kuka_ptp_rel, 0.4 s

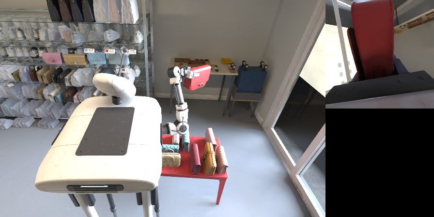R joints 80 85 -24 105 36 -105 22, 597 -454 1404, 64 -69 -34, 72 69 -7, 60. Torso joints 671. Base. Camera -588 -213 1969, 81 -1 -59, -1 -100 1

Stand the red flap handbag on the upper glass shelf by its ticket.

GRIP(50.7)
SET_base({forward 4.6, left 13.7, turn_left -0.24})
